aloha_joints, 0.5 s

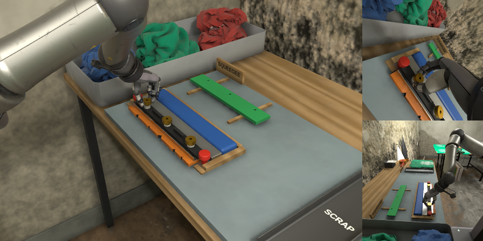R joints 121 20 45 117 55 46 -77, 471 18 61, 0 0 -100, 98 22 0, 19, tips 13 22 104, 19 55 105, 6 54 104, -8 35 47. Torso joints 748. Base. Camera 85 -756 582, 44 69 -57, 83 -55 -3
[2.104, 0.347, 0.793, 2.047, 0.964, 0.803, -1.351, 0.24, 0.013, 0.022, 0.104, 0.019, 0.055, 0.105, 0.006, 0.054, 0.104, -0.008, 0.035, 0.047, 0.748, 0.000, 0.000, 0.000]

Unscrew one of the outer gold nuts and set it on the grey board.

[2.137, 0.386, 0.778, 2.051, 0.979, 0.693, -1.507, 0.05, 0.014, 0.034, 0.101, 0.019, 0.049, 0.103, 0.005, 0.050, 0.103, -0.008, 0.035, 0.048, 0.748, 0.000, 0.000, 0.000]
